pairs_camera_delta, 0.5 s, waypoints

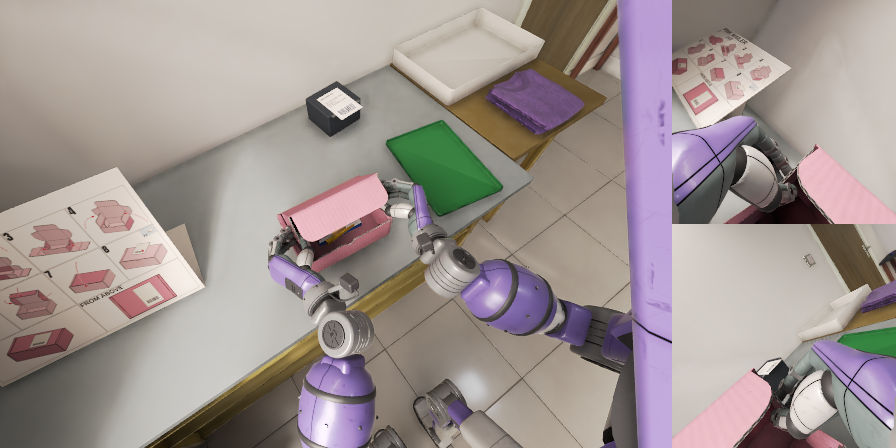R 88 -65 641, -79 -27 55, 49 -82 30, 6, tips 16 36 123, 21 60 126, 4 55 124, -12 52 121. L -82 20 605, 3 -68 73, 100 6 2, 7, tips 16 -37 124, 21 -60 126, 5 -57 125, -12 -53 121. Base. Camera 1453, -6 -49 -87

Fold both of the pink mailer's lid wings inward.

R: position x=+4 y=+2 z=+2 rotation rx=-0.5 ry=+0.2 rz=-0.3 grip=+18 thumb thumb_x=-1 thumb_y=-9 thumb_z=+1 index index_x=+0 index_y=+5 index_z=-2 middle middle_x=+1 middle_y=+11 middle_z=+0 ring ring_x=+0 ring_y=+14 ring_z=+1 | L: position x=+1 y=+0 z=+2 rotation rx=-0.3 ry=+0.2 rz=+0.3 grip=-7 thumb thumb_x=-1 thumb_y=-4 thumb_z=-1 index index_x=+0 index_y=+4 index_z=-1 middle middle_x=-1 middle_y=+1 middle_z=+0 ring ring_x=+0 ring_y=+1 ring_z=-1 | base forward=+0 left=+0 turn_left=+0.0
